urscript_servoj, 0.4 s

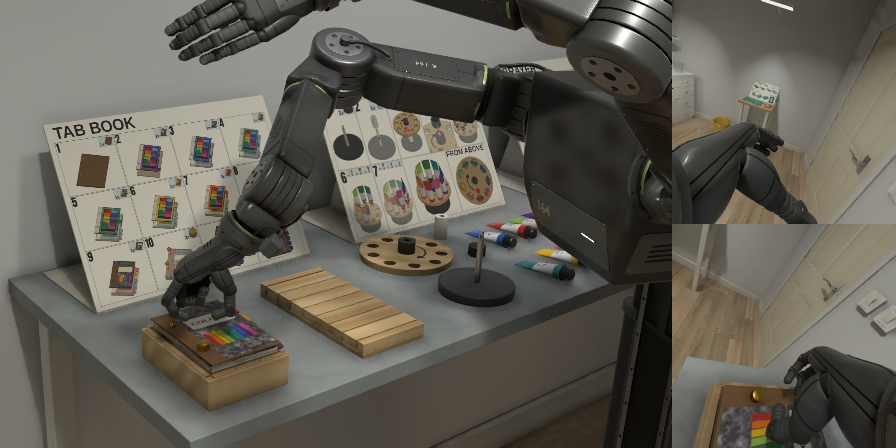R joints 103 19 -118 88 -117 63 -86, 612 -63 94, 0 1 -100, 98 -21 0, 16, tips 13 19 90, 15 59 92, 6 36 59, -8 33 53, -18 33 47. L joints 135 25 -105 89 -110 69 -38, 627 50 490, 66 -54 -53, -63 -77 0, 81, tips 13 10 103, 18 -89 104, 3 -90 105, -11 -90 102, -24 -88 86. Torso joints 707. Base. Camera 791 1031 643, -29 -89 -35, -95 30 4
servoj([1.7898, 0.3358, -2.0588, 1.5400, -2.0433, 1.0965, -1.5052]) # right
rq_move(205) # right
set_thumb([0.013, 0.019, 0.090]) # right
set_index([0.015, 0.059, 0.092]) # right
set_middle([0.006, 0.036, 0.059]) # right
set_ring([-0.008, 0.033, 0.053]) # right
set_little([-0.018, 0.033, 0.047]) # right
servoj([2.3501, 0.4307, -1.8383, 1.5553, -1.9285, 1.1994, -0.6677]) # left
rq_move(0) # left
set_thumb([0.013, 0.010, 0.103]) # left
set_index([0.018, -0.089, 0.104]) # left
set_middle([0.003, -0.090, 0.105]) # left
set_ring([-0.011, -0.090, 0.102]) # left
set_little([-0.024, -0.088, 0.086]) # left
set_torso([0.707])
set_base([0.000, 0.000, 0.0000])

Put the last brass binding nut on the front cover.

servoj([1.8080, 0.6393, -2.0856, 1.6399, -1.9893, 0.7694, -1.9757]) # right
rq_move(208) # right
set_thumb([0.014, 0.020, 0.090]) # right
set_middle([0.006, 0.036, 0.062]) # right
set_ring([-0.008, 0.033, 0.055]) # right
set_little([-0.018, 0.033, 0.048]) # right
set_base([0.000, 0.000, 0.0001])
